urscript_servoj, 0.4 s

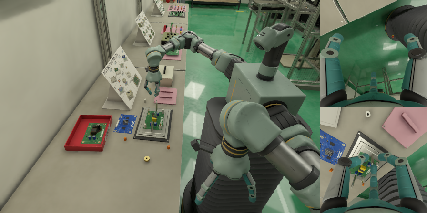R joints 106 59 -107 106 -113 102 18, 464 -335 134, -1 2 -100, -100 8 1, 25, tips 0 -21 147, 18 10 146, -18 11 146. L joints 148 77 -113 122 -119 147 -101, 299 396 311, 0 0 -100, 0 -100 0, 142, tips 0 82 147, 71 -41 147, -71 -41 147. Torso joints 358. Base. Camera 492 702 823, -5 -79 -61, -100 5 1
servoj([1.8563, 1.0328, -1.8696, 1.8494, -1.9778, 1.7736, 0.3173]) # right
rq_move(210) # right
set_thumb([0.000, -0.021, 0.147]) # right
set_index([0.018, 0.010, 0.146]) # right
set_middle([-0.018, 0.011, 0.146]) # right
servoj([2.5887, 1.3411, -1.9652, 2.1215, -2.0834, 2.5611, -1.7639]) # left
rq_move(0) # left
set_thumb([0.000, 0.082, 0.147]) # left
set_index([0.071, -0.041, 0.147]) # left
set_middle([-0.071, -0.041, 0.147]) # left
set_torso([0.358])
set_base([0.000, 0.000, 0.0000])

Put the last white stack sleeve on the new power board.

servoj([1.7974, 1.0041, -1.9411, 1.5145, -1.9397, 1.6759, -0.0311]) # right
set_middle([-0.018, 0.010, 0.146]) # right
servoj([2.5875, 1.3422, -1.9647, 2.1238, -2.0831, 2.5598, -1.7618]) # left
set_base([0.000, 0.000, -0.0006])
